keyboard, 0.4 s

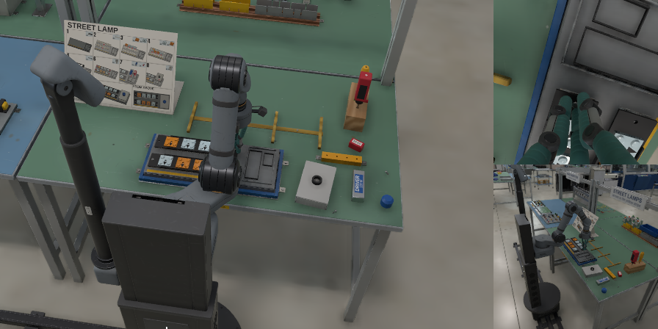R 10 1387 1263, 1 100 -1, 80 -1 -59, 10. Base. Camera 1453, 3 76 65, 100 -3 0

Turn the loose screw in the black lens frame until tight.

> x10
